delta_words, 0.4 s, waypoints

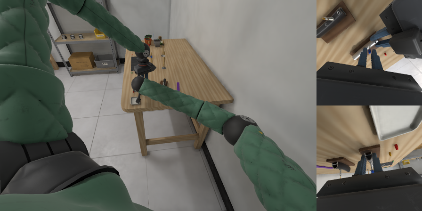R -92 571 732, 3 72 69, -100 1 4, 19. L -90 521 763, 0 100 0, -82 0 -57, 14. Camera 600, 0 70 71, 100 0 0

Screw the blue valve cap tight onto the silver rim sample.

R down 2 tipaway 0 close 19 L up 1 ccw 53
